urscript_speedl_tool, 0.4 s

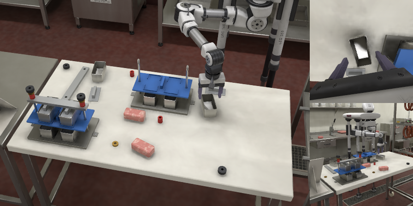R 245 1249 1349, -1 100 0, -100 -1 -8, 82. Base. Camera 2140, -1 69 72, 100 1 0

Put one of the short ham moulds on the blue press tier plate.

speedl(in_tool([0.000, 0.001, 0.021, 0.00, 0.00, 0.00]), a=5)
rq_move(64)
set_base([0.000, 0.000, 0.000])
